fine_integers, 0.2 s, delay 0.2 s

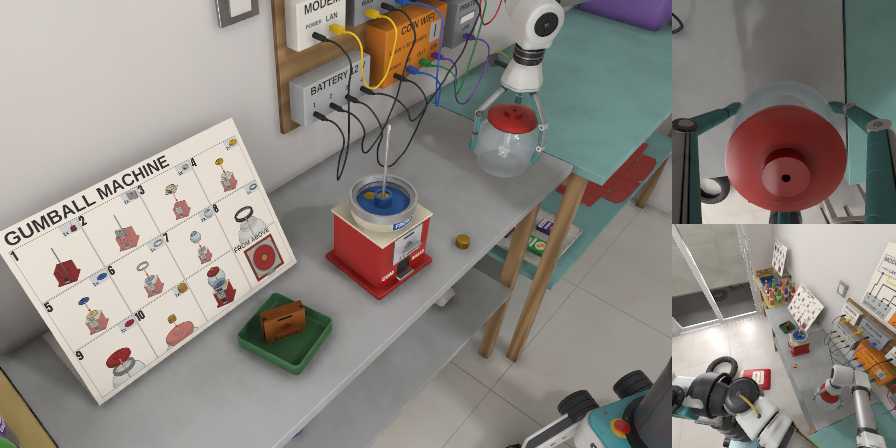R 187 -557 70, 0 0 -100, -98 21 0, 142, tips 0 -76 199, 68 40 199, -67 39 200. Base. Camera 913 324 802, -25 -69 -68, -94 33 0
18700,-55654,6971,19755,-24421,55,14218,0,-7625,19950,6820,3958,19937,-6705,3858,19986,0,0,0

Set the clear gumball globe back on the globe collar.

23666,-53187,13782,19751,-24405,56,12744,0,-5478,20136,3618,2261,20137,-3606,2258,20186,8,-11,1
